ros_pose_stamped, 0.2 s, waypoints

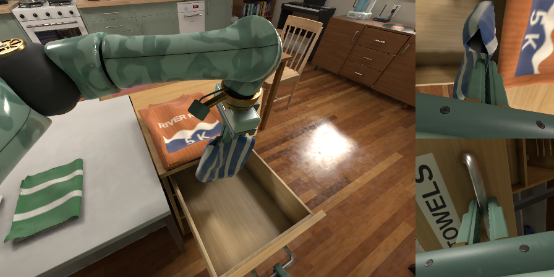R 278 -195 635, 84 41 -35, -31 -17 -93, 12. L 509 -45 927, 18 9 -98, 93 32 19, 3. Base. Head 0 46. Camera 218 0 1219, 70 0 -72, 0 -100 0
right_pose: {position: {x: 0.2779, y: -0.1953, z: 0.6346}, orientation: {x: -0.701, y: 0.430, z: -0.303, w: 0.481}}
right_gripper: {position: 0.0117}
left_pose: {position: {x: 0.5089, y: -0.0446, z: 0.9268}, orientation: {x: 0.577, y: 0.810, z: 0.087, w: 0.046}}
left_gripper: {position: 0.0030}
base: {forward: 0.0000, left: 0.0000, turn_left: 0.000}
head: {pan: 0.000, tilt: 0.800}

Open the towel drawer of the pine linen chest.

right_pose: {position: {x: 0.2808, y: -0.1941, z: 0.6351}, orientation: {x: -0.700, y: 0.430, z: -0.303, w: 0.482}}
right_gripper: {position: 0.0061}
left_pose: {position: {x: 0.5212, y: -0.0459, z: 0.9052}, orientation: {x: 0.559, y: 0.822, z: 0.093, w: 0.051}}
left_gripper: {position: 0.0000}
